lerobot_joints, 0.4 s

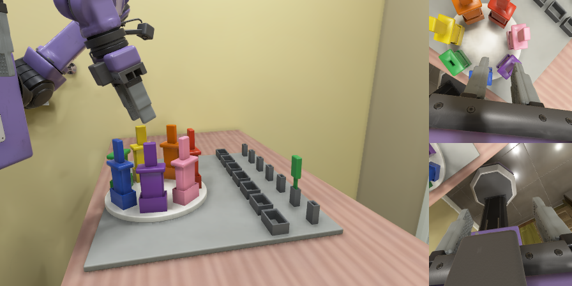R joints 152 44 70 116 100 117 -152, 334 -130 1177, 0 0 -100, 0 -100 0, 94. L joints 139 29 66 114 -34 -109 -22, 430 113 1088, 25 27 -93, 76 -66 1, 36. Torso joints 720. Base. Camera 646 -385 1174, -14 95 -27, 99 14 -1
{"right_j1.pos": 152.4, "right_j2.pos": 43.7, "right_j3.pos": 69.8, "right_j4.pos": 116.3, "right_j5.pos": 100.4, "right_j6.pos": 116.8, "right_j7.pos": -152.5, "right_grip.pos": 100, "left_j1.pos": 139.4, "left_j2.pos": 29.2, "left_j3.pos": 66.3, "left_j4.pos": 114.2, "left_j5.pos": -33.5, "left_j6.pos": -108.5, "left_j7.pos": -22.5, "left_grip.pos": 38, "t1.pos": 720.2, "forward.pos": 0.0, "left.pos": 0.0, "turn_left.pos": 0.0}

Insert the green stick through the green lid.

{"right_j1.pos": 152.4, "right_j2.pos": 43.6, "right_j3.pos": 69.8, "right_j4.pos": 116.1, "right_j5.pos": 100.4, "right_j6.pos": 116.9, "right_j7.pos": -152.6, "right_grip.pos": 100, "left_j1.pos": 127.1, "left_j2.pos": 28.8, "left_j3.pos": 68.1, "left_j4.pos": 99.0, "left_j5.pos": -49.6, "left_j6.pos": -107.3, "left_j7.pos": -42.9, "left_grip.pos": 38, "t1.pos": 719.5, "forward.pos": 0.2, "left.pos": 0.0, "turn_left.pos": 0.0}
